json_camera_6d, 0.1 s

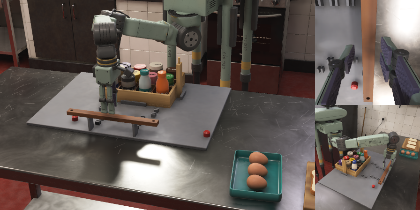R -152 -1 1600, 3 88 47, -31 46 -83, 40. Base. Camera 1738, -3 -88 -47
{"arm": {"position": [-0.152, -0.001, 1.600], "rotation": [0.952, 0.119, -0.283, -0.306, 0.460, -0.834], "gripper": 0.040}, "base": [0.000, 0.000, 0.000]}

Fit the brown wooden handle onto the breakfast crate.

{"arm": {"position": [-0.152, 0.005, 1.600], "rotation": [0.952, 0.118, -0.283, -0.306, 0.453, -0.838], "gripper": 0.040}, "base": [0.000, 0.000, 0.000]}
